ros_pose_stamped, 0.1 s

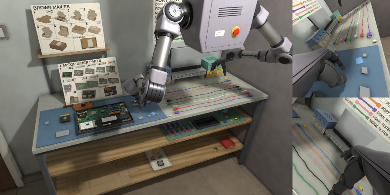R 320 -370 172, 0 0 -100, 97 25 0, 96, tips 15 -12 123, 26 105 124, 5 106 125, -16 106 122, -40 102 103. L 238 286 60, 0 0 -100, -61 79 0, 7, tips 15 -30 124, 22 -62 126, 5 -44 74, -11 -40 66, -27 -37 60. Base. Camera -832 680 814, 80 -31 -52, -37 -93 0
right_pose: {position: {x: 0.3200, y: -0.3696, z: 0.1725}, orientation: {x: 0.614, y: 0.789, z: 0.001, w: 0.001}}
right_gripper: {position: 0.0960}
right_thumb: {thumb_x: 0.0150, thumb_y: -0.0120, thumb_z: 0.1231}
right_index: {index_x: 0.0259, index_y: 0.1055, index_z: 0.1244}
right_middle: {middle_x: 0.0050, middle_y: 0.1063, middle_z: 0.1253}
right_ring: {ring_x: -0.0161, ring_y: 0.1062, ring_z: 0.1217}
right_little: {little_x: -0.0397, little_y: 0.1020, little_z: 0.1032}
left_pose: {position: {x: 0.2377, y: 0.2855, z: 0.0603}, orientation: {x: -0.325, y: 0.946, z: -0.001, w: 0.001}}
left_gripper: {position: 0.0074}
left_thumb: {thumb_x: 0.0149, thumb_y: -0.0305, thumb_z: 0.1242}
left_index: {index_x: 0.0218, index_y: -0.0620, index_z: 0.1256}
left_middle: {middle_x: 0.0050, middle_y: -0.0437, middle_z: 0.0744}
left_ring: {ring_x: -0.0113, ring_y: -0.0402, ring_z: 0.0656}
left_little: {little_x: -0.0270, little_y: -0.0374, little_z: 0.0597}
base: {forward: 0.0000, left: 0.0000, turn_left: 0.000}

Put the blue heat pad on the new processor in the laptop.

right_pose: {position: {x: 0.3199, y: -0.3701, z: 0.1726}, orientation: {x: 0.614, y: 0.789, z: 0.001, w: 0.000}}
right_thumb: {thumb_x: 0.0150, thumb_y: -0.0119, thumb_z: 0.1231}
right_index: {index_x: 0.0259, index_y: 0.1054, index_z: 0.1244}
right_middle: {middle_x: 0.0050, middle_y: 0.1062, middle_z: 0.1253}
right_ring: {ring_x: -0.0161, ring_y: 0.1062, ring_z: 0.1218}
left_pose: {position: {x: 0.2261, y: 0.2453, z: 0.0583}, orientation: {x: -0.263, y: 0.965, z: 0.000, w: -0.003}}
left_gripper: {position: 0.0078}
left_thumb: {thumb_x: 0.0146, thumb_y: -0.0297, thumb_z: 0.1242}
left_index: {index_x: 0.0214, index_y: -0.0617, index_z: 0.1251}
left_middle: {middle_x: 0.0050, middle_y: -0.0438, middle_z: 0.0738}
left_ring: {ring_x: -0.0116, ring_y: -0.0405, ring_z: 0.0651}
left_little: {little_x: -0.0273, little_y: -0.0373, little_z: 0.0598}
base: {forward: 0.0000, left: -0.0002, turn_left: 0.000}
